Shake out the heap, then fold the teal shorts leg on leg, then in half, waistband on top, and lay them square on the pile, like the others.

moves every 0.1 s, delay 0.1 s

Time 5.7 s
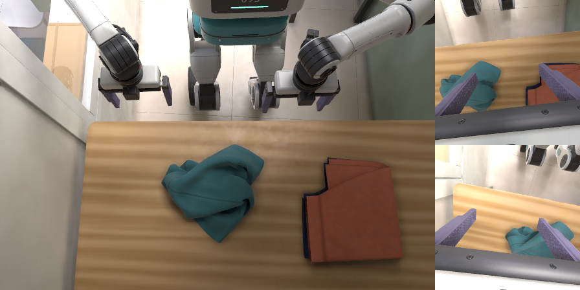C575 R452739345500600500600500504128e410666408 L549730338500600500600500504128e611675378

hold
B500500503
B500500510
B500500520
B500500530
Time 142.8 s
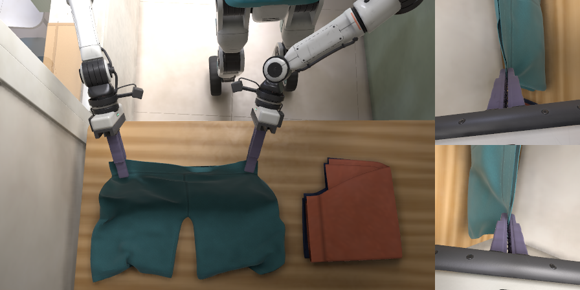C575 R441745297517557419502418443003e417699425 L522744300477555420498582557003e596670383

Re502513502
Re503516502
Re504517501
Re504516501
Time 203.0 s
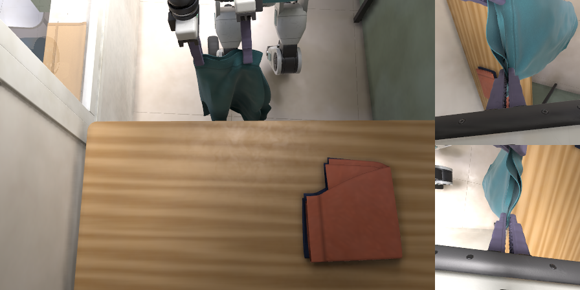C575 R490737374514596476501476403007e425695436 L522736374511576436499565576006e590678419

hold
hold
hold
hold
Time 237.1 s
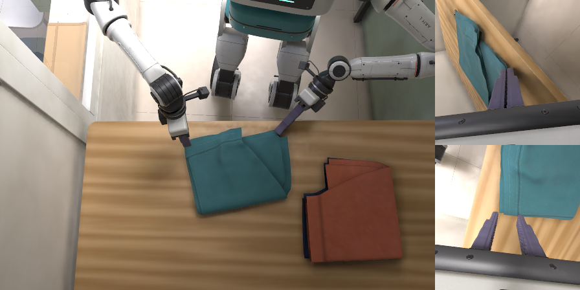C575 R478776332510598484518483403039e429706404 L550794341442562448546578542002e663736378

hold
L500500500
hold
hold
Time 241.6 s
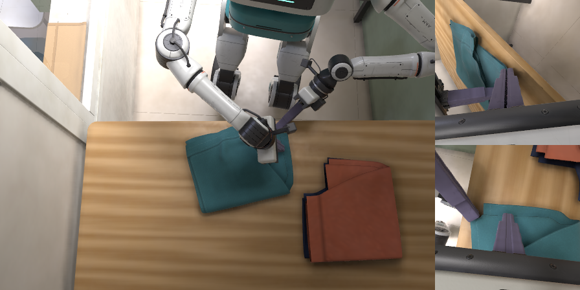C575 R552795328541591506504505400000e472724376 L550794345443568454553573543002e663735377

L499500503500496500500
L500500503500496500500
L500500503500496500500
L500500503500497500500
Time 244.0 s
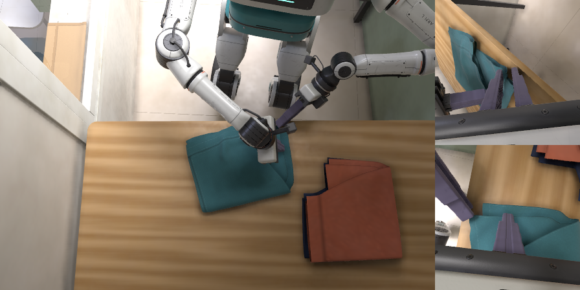C575 R552795328541591506504505400000e472724376 L552793347443572460559569541019e664732378

L511489500502507497500
L509490499503505497500
L505494499502503498500
L502498500
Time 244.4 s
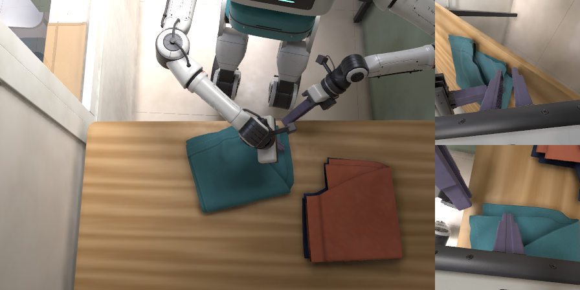C575 R552795328541591506504505400000e472724376 L557788347443576469567565537019e668726383

hold
hold
hold
R500496500e502492500 L499495500e499492498
R500488500e502484500 L499487500e499483498
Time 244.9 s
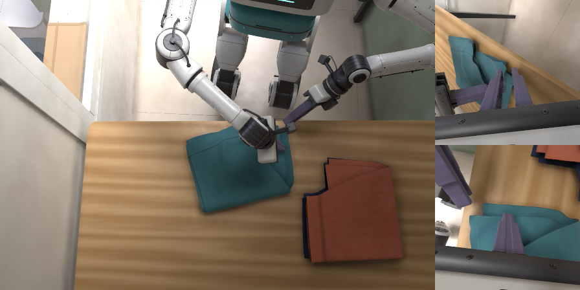C575 R552795328541591506504505400000e472724376 L557788348443576470567565536019e668726383

R500480499e501479500 L500479500e500479500
R500477500e500478500 L500477501e500479500
R500478500e500480500 L500479500e500481500
R500483500e500484500 L500484500e499485500
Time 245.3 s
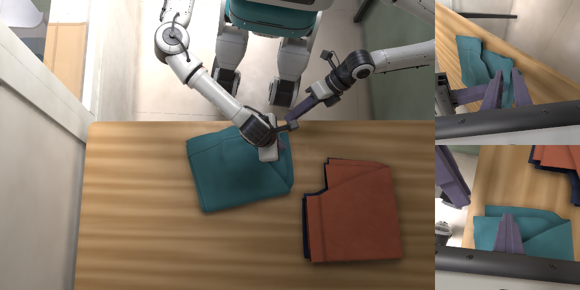C575 R552786328541591506504505400000e472714376 L557778348443576470567565536019e668716382

R500491500e501488500 L500491499e500488500
Re501495499
hold
hold
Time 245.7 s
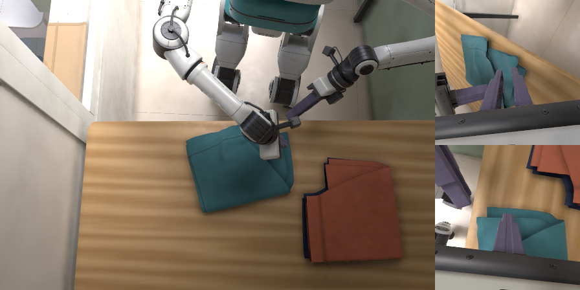C575 R552783328541591506504505400000e473711376 L557775348443576470567564536019e668713382

hold
R496497498501504501500 L500499500501498499500
R492496496501508503510 L501499499502495499503
R487494494502512504507 L501498499504492499500
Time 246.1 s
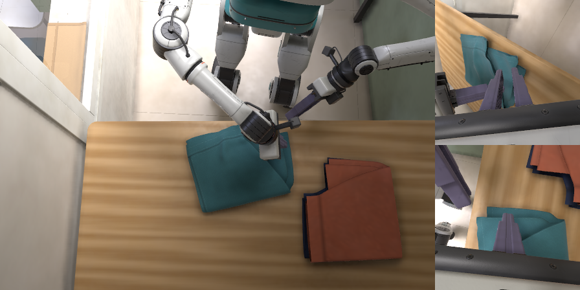C575 R551782327540592506500506400000e472709376 L557775347444577469567564538019e668713381

R484492492502515505508 L500498499505490499504
R481492492503516505500 L500497497505489499500
R482492492503517505500 L500497497505489500500
R483492492503517505505 L500497498505489500500
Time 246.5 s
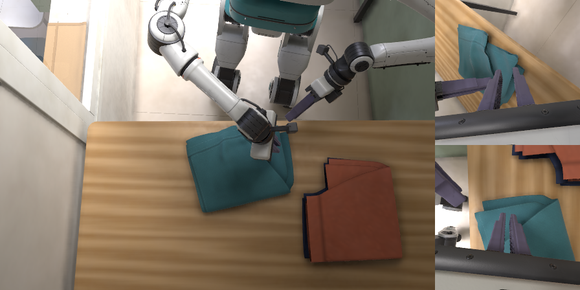C575 R544779324534594501477509403004e469704377 L557774347450580467561560553023e665713378

R483492493503517506505 L500497498505489499503
R483493493503517506500 L500498498505490499500e490493489
R484493493503516505503 L500498498505490499500
R485494494502516505500 L500498498505489499500
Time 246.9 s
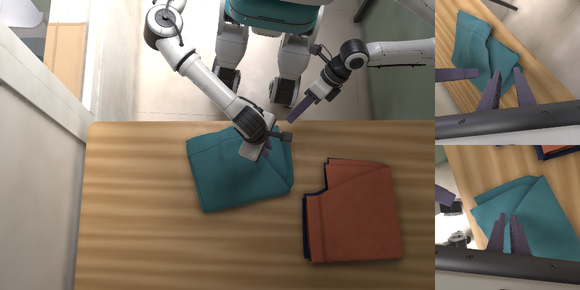C575 R537776321526597497452510413014e469700378 L557773346456583466552554566026e661710374

R485494494502517506500 L500498498505489499504
R485494494503517506500 L499498498505489499500
R486494495503516505505 L499498498505489499500
R487495495503516505500 L500498499505490499500
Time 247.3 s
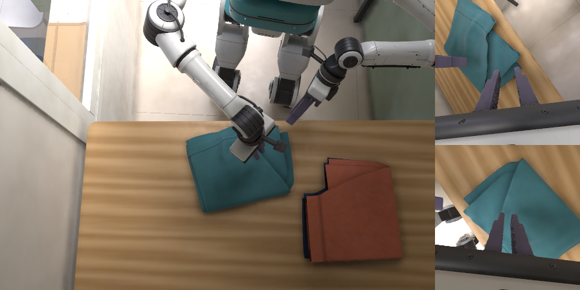C575 R530773318517598496431509428019e471696378 L557772345463586465540548578030e656709369

R487495495503517506500 L500498499505490499503
R488495496503517506500 L500498498505489499500
R489496496502516505505 L499499498505489499500
R489497496502516505500 L499499499505489499500
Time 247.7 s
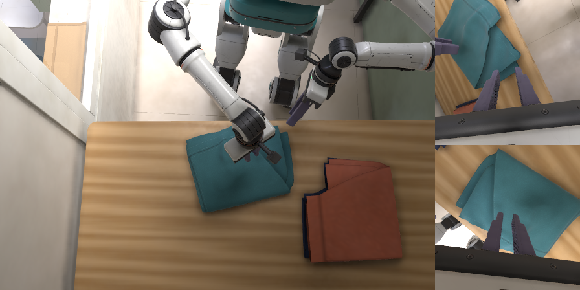C575 R525771316508600497415505448024e475694378 L557771344470590467528541587033e651708366

R490497497503517505500 L499498499505489499503
R492497498503517505500 L499498499505490499500
R492498498502516504504 L499499498504490499500
R493499497501516502500 L499499499505489499500
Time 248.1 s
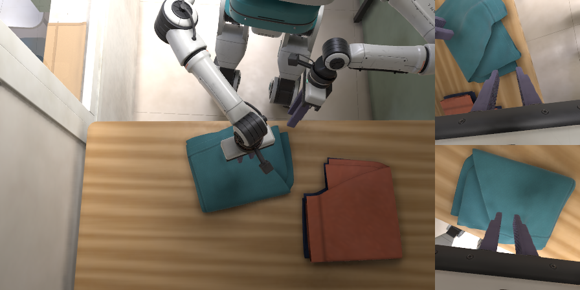C575 R521770315500600500404500472028e479693377 L556771344477592470513534593036e647707362

R493499497500516501503 L499498499505489499503
R493499498500515501500 L499499499505489499500
R494499497500515500500 L498499499505489500500
R494499497500516500500 L498499499505489500500
